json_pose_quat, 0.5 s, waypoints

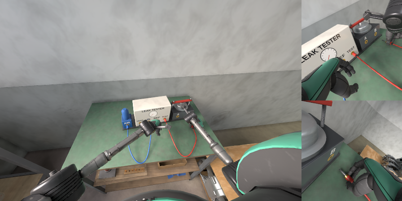R 446 -460 834, 13 1 -99, 5 -100 0, 15, tips 16 33 123, 23 64 125, 7 62 123, -11 42 56, -22 42 51. L 431 -177 898, -10 -24 -97, -93 38 0, 27, tips 15 -26 124, 23 -68 126, 6 -68 125, -10 -40 66, -22 -39 59. Base. Camera 83 -22 1501, 73 -20 -65, -26 -96 0
{"right": {"position": [0.446, -0.460, 0.834], "rotation": [0.003, -0.998, -0.025, -0.064], "gripper": 0.015, "thumb": [0.016, 0.033, 0.123], "index": [0.023, 0.064, 0.125], "middle": [0.007, 0.062, 0.123], "ring": [-0.011, 0.042, 0.056], "little": [-0.022, 0.042, 0.051]}, "left": {"position": [0.431, -0.177, 0.898], "rotation": [0.108, 0.554, -0.822, 0.075], "gripper": 0.027, "thumb": [0.015, -0.026, 0.124], "index": [0.023, -0.068, 0.126], "middle": [0.006, -0.068, 0.125], "ring": [-0.010, -0.040, 0.066], "little": [-0.022, -0.039, 0.059]}, "base": [0.000, 0.000, 0.000]}

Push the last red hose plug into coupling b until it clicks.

{"right": {"position": [0.446, -0.459, 0.832], "rotation": [-0.001, -0.998, 0.026, -0.064], "gripper": 0.018, "thumb": [0.015, 0.030, 0.124], "index": [0.023, 0.066, 0.125], "middle": [0.007, 0.060, 0.125], "ring": [-0.010, 0.040, 0.066], "little": [-0.021, 0.039, 0.060]}, "left": {"position": [0.432, -0.177, 0.898], "index": [0.023, -0.068, 0.125], "little": [-0.021, -0.039, 0.059]}, "base": [0.000, -0.001, 0.000]}
